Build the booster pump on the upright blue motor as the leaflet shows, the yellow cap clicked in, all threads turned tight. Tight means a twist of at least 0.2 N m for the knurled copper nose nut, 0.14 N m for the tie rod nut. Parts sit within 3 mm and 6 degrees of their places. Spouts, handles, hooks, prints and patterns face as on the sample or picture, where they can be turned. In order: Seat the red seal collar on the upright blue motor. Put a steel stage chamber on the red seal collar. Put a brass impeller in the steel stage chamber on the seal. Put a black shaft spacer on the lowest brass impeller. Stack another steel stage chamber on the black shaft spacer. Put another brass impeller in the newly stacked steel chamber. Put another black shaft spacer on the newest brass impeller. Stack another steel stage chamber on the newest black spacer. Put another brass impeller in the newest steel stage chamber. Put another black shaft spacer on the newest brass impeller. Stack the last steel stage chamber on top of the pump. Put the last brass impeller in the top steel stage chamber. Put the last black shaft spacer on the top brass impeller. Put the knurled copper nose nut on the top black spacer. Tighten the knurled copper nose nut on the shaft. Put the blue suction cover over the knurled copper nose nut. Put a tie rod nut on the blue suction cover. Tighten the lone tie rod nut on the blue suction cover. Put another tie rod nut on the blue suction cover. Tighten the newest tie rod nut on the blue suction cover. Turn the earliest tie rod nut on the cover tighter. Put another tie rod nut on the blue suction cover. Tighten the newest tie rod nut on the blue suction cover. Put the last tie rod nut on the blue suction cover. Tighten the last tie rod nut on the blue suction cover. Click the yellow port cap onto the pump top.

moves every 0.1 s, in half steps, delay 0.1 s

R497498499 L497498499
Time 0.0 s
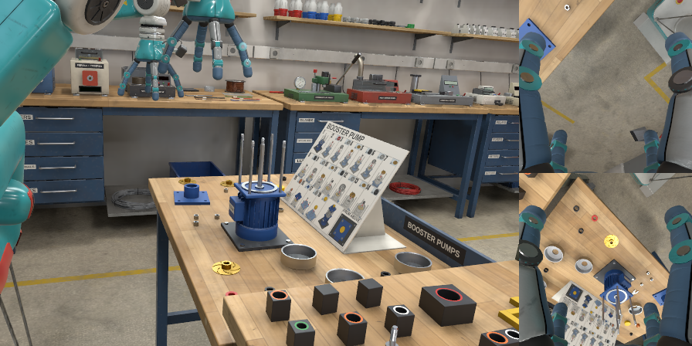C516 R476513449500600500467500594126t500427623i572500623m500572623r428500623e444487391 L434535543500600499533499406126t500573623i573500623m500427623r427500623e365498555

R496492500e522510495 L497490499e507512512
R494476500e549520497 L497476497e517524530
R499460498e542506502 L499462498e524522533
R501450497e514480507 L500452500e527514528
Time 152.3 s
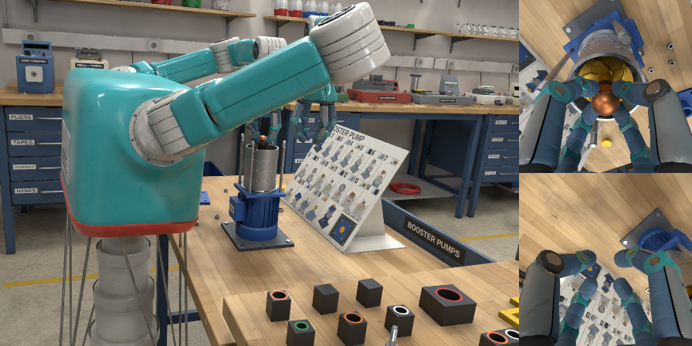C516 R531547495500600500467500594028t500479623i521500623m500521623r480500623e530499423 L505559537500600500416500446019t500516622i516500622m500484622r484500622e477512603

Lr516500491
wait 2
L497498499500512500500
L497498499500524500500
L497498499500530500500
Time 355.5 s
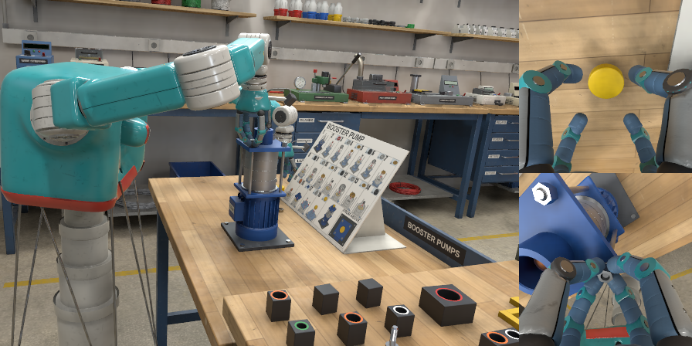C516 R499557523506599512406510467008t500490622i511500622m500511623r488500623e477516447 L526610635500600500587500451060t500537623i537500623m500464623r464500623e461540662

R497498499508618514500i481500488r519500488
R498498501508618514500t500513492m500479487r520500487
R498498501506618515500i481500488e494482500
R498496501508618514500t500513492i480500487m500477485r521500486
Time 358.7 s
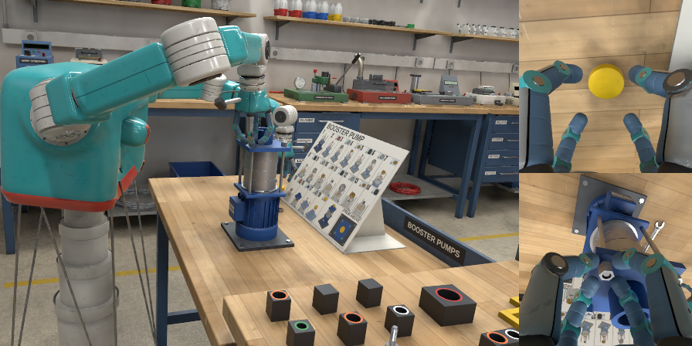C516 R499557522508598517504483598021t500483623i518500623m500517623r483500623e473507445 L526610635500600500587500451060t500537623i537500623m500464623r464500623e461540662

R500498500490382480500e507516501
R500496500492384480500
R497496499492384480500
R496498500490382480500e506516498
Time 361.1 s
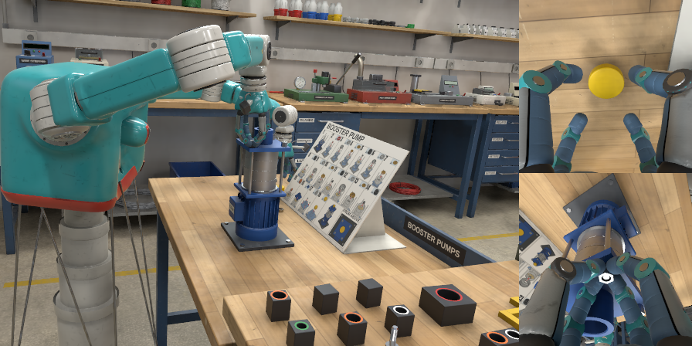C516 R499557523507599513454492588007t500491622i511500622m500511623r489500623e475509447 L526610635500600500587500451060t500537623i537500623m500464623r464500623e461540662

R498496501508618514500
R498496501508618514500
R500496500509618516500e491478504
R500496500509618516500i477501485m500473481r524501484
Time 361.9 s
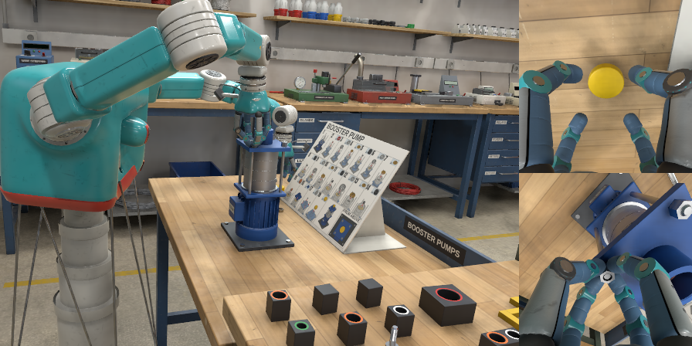C516 R499558523506599513596490526007t500490622i511500623m500511623r490500622e470499448 L526610635500600500587500451060t500537623i537500623m500464623r464500623e461541662

R502496499509618516500i476501483r523501485e486474508
R501496497508616514500t500513492i478501485m500476484r521501487
R501494497506584508500t500507496i489501494m500489494r510501495
R501494497507534501500t500501500i501500500m500501500r499500500
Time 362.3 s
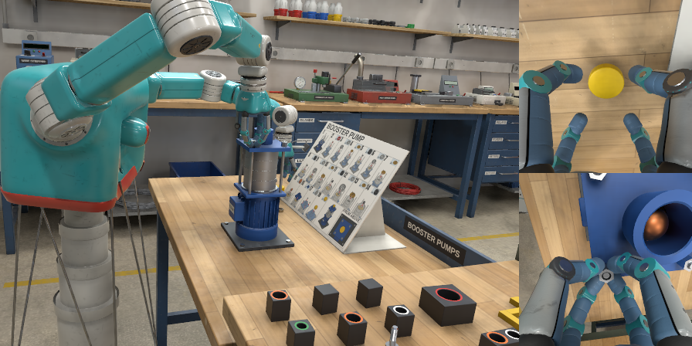C516 R499558523506599513577504436008t500489622i512500623m500510623r490500622e467493450 L526610635500600500587500451060t500537623i537500623m500464623r464500623e461541662

R501492497503472492500t500499500i502500500m500502500r498500500
R499492498498418486500t500498499i503500500m500503500r497500500e506516482
R499494498494392481500t500497499i503500500m500504500r497500500e509522485
R497496499494384479500t500495499i505500500m500507500r494500500
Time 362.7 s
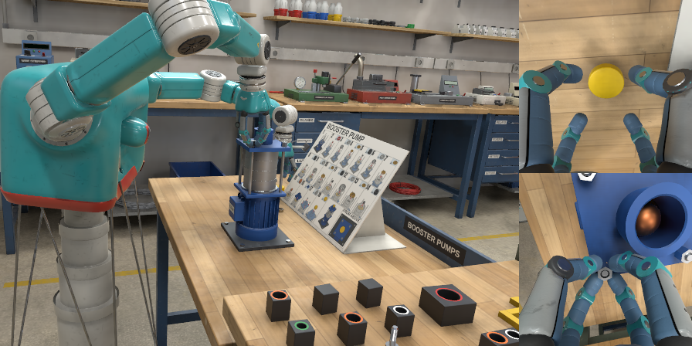C516 R499557523508598516593499463014t500486623i514500623m500513623r487500622e468496447 L526610635500600500587500451060t500537623i537500623m500464623r464500623e461540662

R497498499492382480500t500494500i505500500e511524491
R497498499490384480500t500498501i502500500m500502500r498500501
R498498501490384480500
R498498501490382480500i499500500e512524497
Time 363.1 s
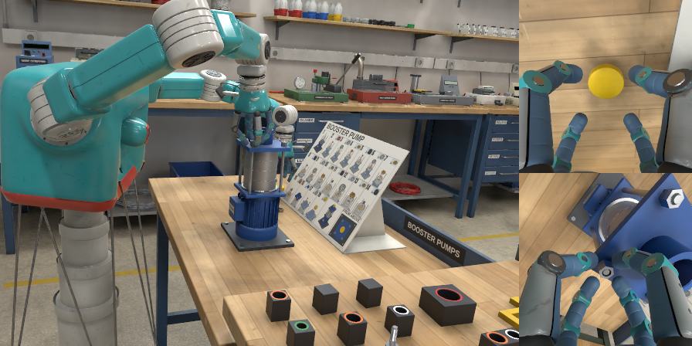C516 R499557522509598517587484547024t500481623i518500623m500518623r482500623e470501445 L526610635500600500587500451060t500537623i537500623m500464623r464500623e461540662

R498498501490382480500t500501500
R496498502490382480500
R496498502492382480500e509520496
R498498501492384480500m500501500
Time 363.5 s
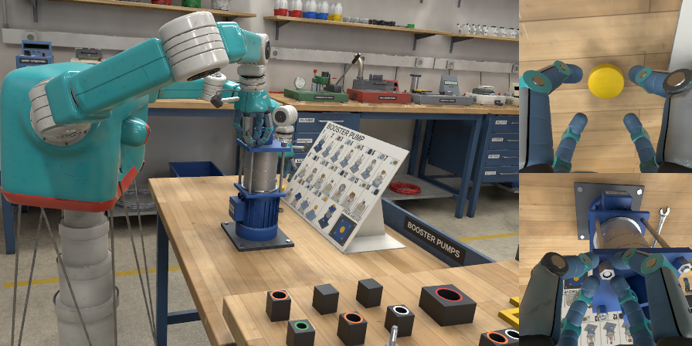C516 R499557522508598517527482595021t500482623i517500623m500516623r483500623e472505445 L526610635500600500587500451060t500537623i537500623m500464623r464500623e461541662

R497496499490384480500
R497498499490384480500e507518501
R498498501492382480500
R498496501492382480500
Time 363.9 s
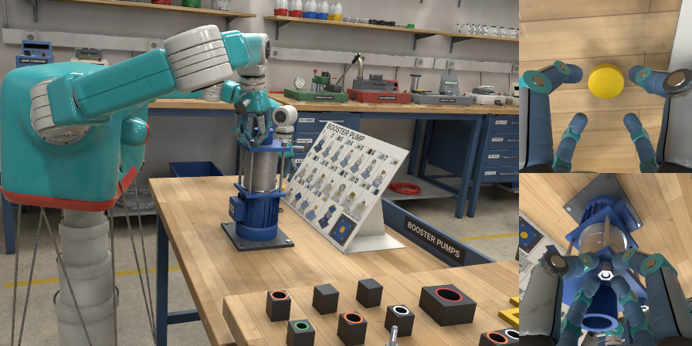C516 R499557522508598517433493574022t500482623i517500623m500517623r483500623e474511444 L526611635500600500587500451060t500537623i537500623m500464623r464500623e461541662

R497496499490384480500e507516501
R498498501490382480500t500502500i499500500m500499500r502500500
R498500501490382480500t500505500i495500500m500495500r505500500e505512502
R498502501489386483500t500505500r506500500
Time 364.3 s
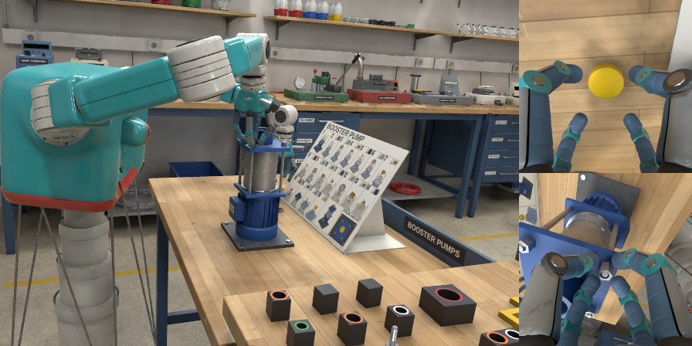C516 R499557522508598516400507507021t500483623i517500623m500517623r484500623e476514445 L526610635500600500587500451060t500537623i537500623m500464623r464500623e461540662

R498500501491418489500t500505500i495500500m500495500r506500500
R498500501494464496500t500505500i495500500m500495500r500500499
R497498499496492500500t500500499i495500500m500499500
R498498501t500502499i498500499m500497499r504500498
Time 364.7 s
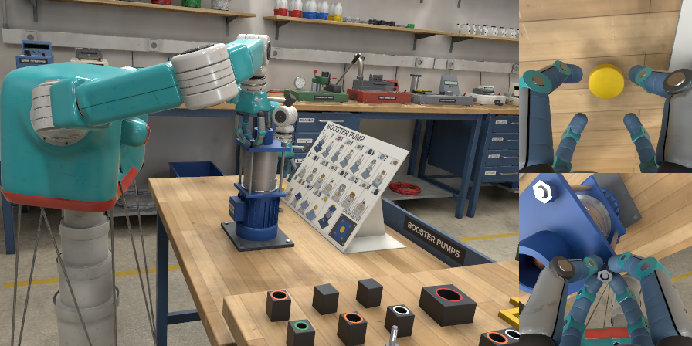C516 R499557523507599514415513450012t500488624i512500624m500513624r487500624e477515446 L526610635500600500587500451060t500537623i537500623m500464623r464500623e461540662

Rt500509495i489500494m500488493r515500493
Rt500515492i483500489m500480488r521500489
R497498499500502500500i482500489r520500489
R497498499502536506500
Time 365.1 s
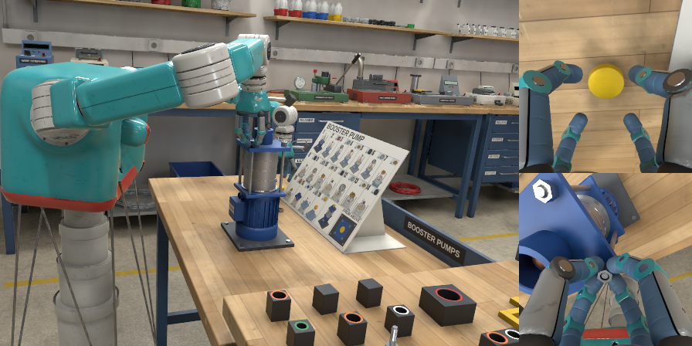C516 R499557523507599513414512450010t500489623i511500623m500512623r489500623e477516447 L526610635500600500587500451060t500537623i537500623m500464623r464500623e461541662

R497496499505582511500
R497496499508610514500m500483490e492480497
R499498498508616514500
R499498498506616515500
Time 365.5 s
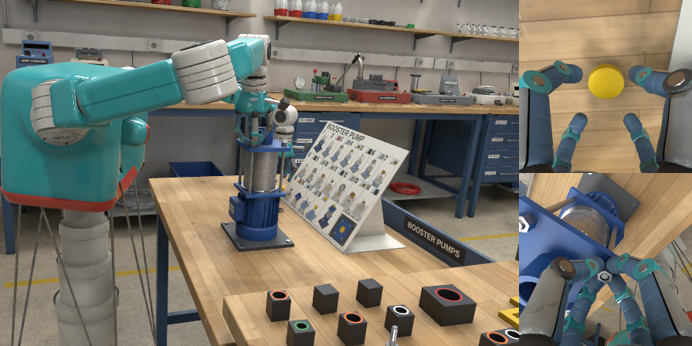C516 R499557523506599513400507499009t500489623i511500623m500511623r489500623e476513446 L526610635500600500587500451060t500537623i537500623m500464623r464500623e461540662

R497496499507618517500e492478501
R497496499509618516500t500513492i481500488m500480487r522500486
R497498499509618516500
R497498499507618517500t500514492i480500487m500479486e492480501
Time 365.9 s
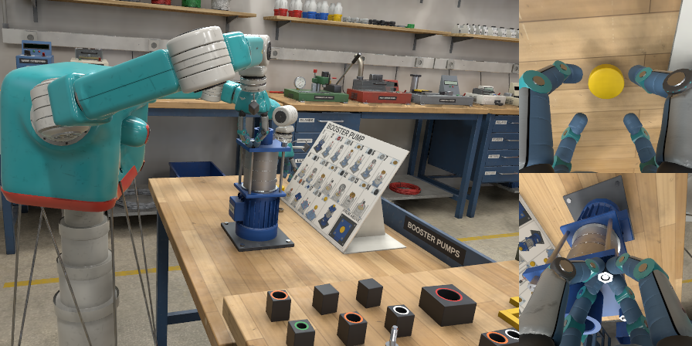C516 R499557523507599513435494576009t500490622i511500623m500512623r489500623e475509446 L526610635500600500587500451060t500537623i537500623m500464623r464500623e461540662

R499496498507618517500m500478486r523500485
R499496498509618516500t500515491i478500485m500476484r525500483
R499496498509618516500e490478502
R499496498509618516500t500516491i476500483m500474482r526500482
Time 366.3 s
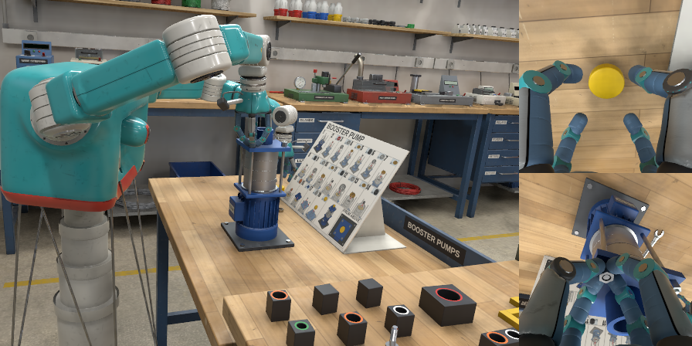C516 R499558523506599514529485594008t500490622i511500623m500512623r490500623e472504447 L526610635500600500587500451060t500537623i537500623m500464623r464500623e461540662

R499496498509618516500
R499496498509618516500e487474505
R499496498507618517500
R499496498507618517500
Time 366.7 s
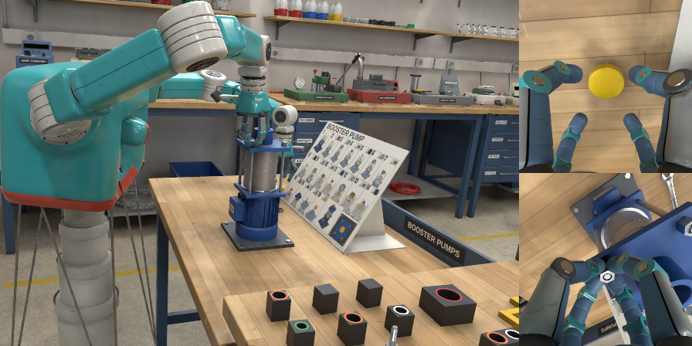C516 R499558523506599514588488546008t500490623i511500623m500511623r490500622e470500448 L526610635500600500587500451060t500537623i537500623m500464623r464500623e461540662

R499496498508618514500e487476505
R499496498508618514500m501476483r524500484
R499496498508616514500t500515491i476500484m501478485r521500486e483472507
R501496497508582510500t500507496i488500494m500489494r510500495
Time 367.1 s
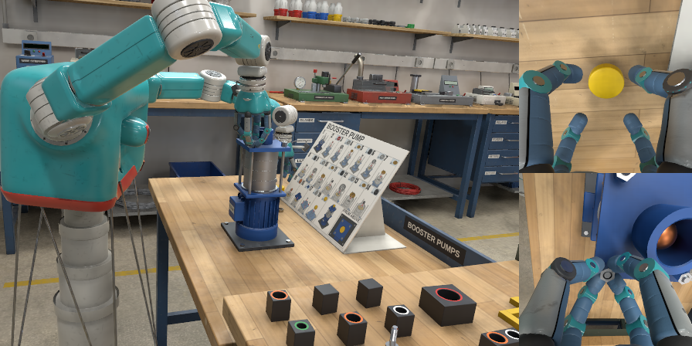C516 R499558523506599513592499461008t500489623i512500623m500511623r491500622e468495449 L526610635500600500587500451060t500537623i537500623m500464623r464500623e461540662

R501494497505534502500t500500499i501500500m500501500r499500500
R501492497501474493500t500499500i502500500m500502500r498500500
R501492497498418486500t500498499i503500499m500503500r497500499
R499492498496390480500t500497499i503500499m500504500r497500499e508522484
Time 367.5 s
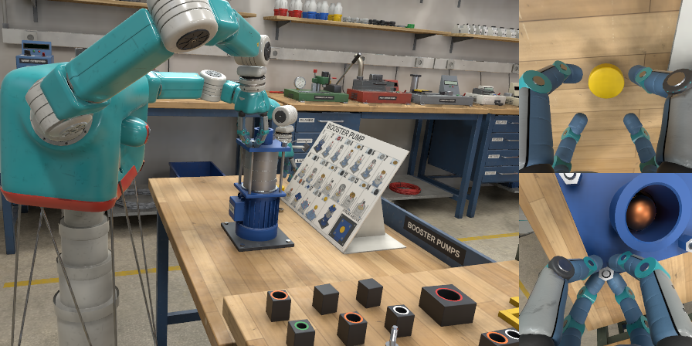C516 R499557522507599515578504437012t500486624i514500624m500512623r489500623e466493449 L526610635500600500587500451060t500537623i537500623m500464623r464500623e461540662

R498496501494382479500t500494499i506500499m500507500r493500500e509520490
R496496502490382480500i505500500r493500501
R496498502490384480500t500499500i501500500m500502500r497500501
R498498501492384480500r499500501e511522495
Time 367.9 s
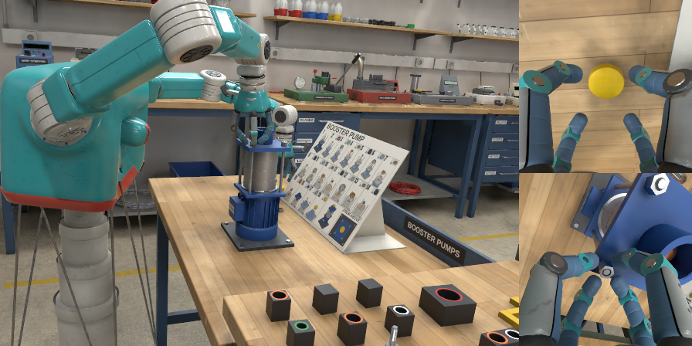C516 R499557522508598517598489517023t500481623i518500623m500517623r484500622e469498446 L526610635500600500587500451060t500537623i537500623m500464623r464500623e461540662

R497498499490382480500
R497496499490382480500
R498498501492384480500e509520496
R498498501492384480500
